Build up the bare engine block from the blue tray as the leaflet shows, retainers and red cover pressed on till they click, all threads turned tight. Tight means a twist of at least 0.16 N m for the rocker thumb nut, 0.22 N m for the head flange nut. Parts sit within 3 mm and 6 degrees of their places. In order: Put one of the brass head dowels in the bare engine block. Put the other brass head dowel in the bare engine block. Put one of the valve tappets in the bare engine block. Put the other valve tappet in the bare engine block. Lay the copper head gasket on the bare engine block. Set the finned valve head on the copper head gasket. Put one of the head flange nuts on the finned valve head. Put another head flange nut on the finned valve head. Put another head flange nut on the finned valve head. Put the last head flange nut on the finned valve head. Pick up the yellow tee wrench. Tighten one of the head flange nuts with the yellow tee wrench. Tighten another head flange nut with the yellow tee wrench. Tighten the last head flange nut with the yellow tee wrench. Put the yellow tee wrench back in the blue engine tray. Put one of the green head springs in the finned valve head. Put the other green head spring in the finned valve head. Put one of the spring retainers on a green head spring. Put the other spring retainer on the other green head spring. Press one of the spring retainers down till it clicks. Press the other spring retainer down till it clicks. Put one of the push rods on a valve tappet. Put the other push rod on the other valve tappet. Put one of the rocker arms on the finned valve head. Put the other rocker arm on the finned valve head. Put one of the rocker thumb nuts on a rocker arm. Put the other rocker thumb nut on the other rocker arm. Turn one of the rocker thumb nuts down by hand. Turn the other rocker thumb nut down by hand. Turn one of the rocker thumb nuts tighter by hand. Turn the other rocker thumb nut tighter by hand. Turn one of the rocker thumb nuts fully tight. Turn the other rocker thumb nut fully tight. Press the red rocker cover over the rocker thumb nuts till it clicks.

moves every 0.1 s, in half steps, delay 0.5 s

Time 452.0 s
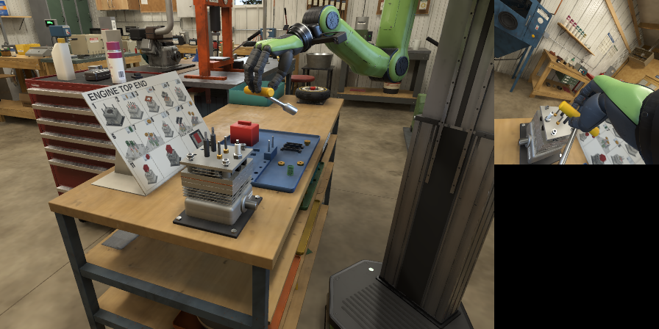C525 R509532422465591477423458451014t515530624i521560625m504559626r488557622e601527481

hold
hold
R501498497t500523492i499489496m500496498
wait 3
R490500495498500507500
R477500488494500513500
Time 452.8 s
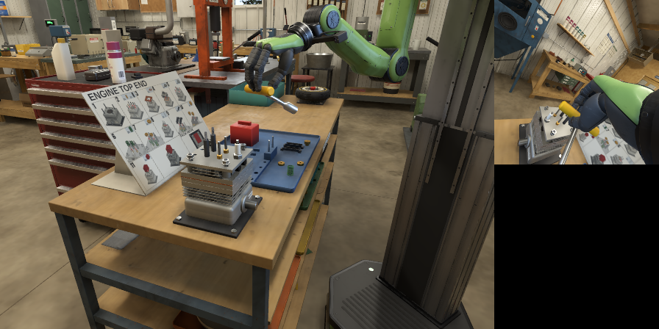C525 R509531422465591477423458451014t515530624i521560625m504559626r488557622e601527481

R468500485492500519500
R463498482490500522500
R463498482489500525500
R465498484487502525500
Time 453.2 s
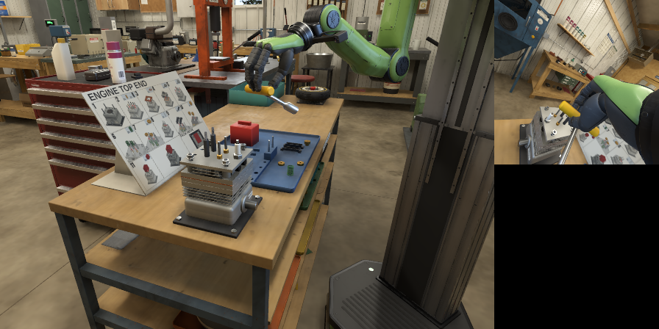C525 R509531422464591477424458451014t515530624i520560625m504559625r488557622e601527480

R470498484487502525500
R473496488490500526500
R476496491490500526500t500524491i500488496
R479496492489502525500
